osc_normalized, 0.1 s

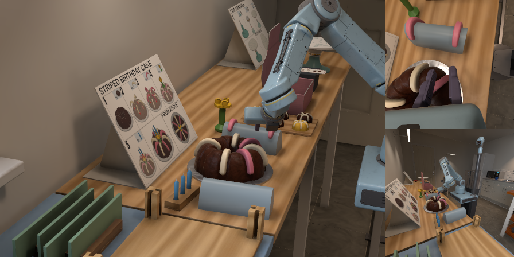R 455 184 114, 22 -65 -73, -95 -31 0, 27. Base. Camera 124 1935 753, 29 -89 -35, -95 -32 4

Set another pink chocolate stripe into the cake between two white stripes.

[-0.009, -0.128, 0.005, 0.001, 0.007, -0.115, 0.26, 0.000, 0.000, 0.000]
